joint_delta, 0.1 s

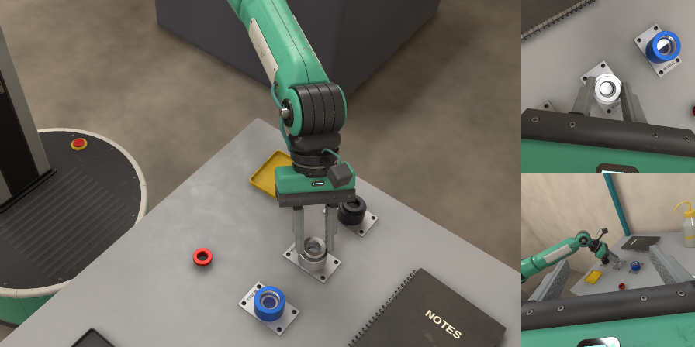R joints 17 40 17 123 -95 60 -6, 569 -324 318, 74 67 -7, 64 -73 -22, 110. L joints 74 6 -69 43 -110 61 -12, 849 1 46, 36 -35 -87, -70 -71 -1, 35. Torso joints 625. Camera 1087 -478 845, -37 51 -77, 78 62 4

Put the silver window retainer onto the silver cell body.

L510471527411576533279490
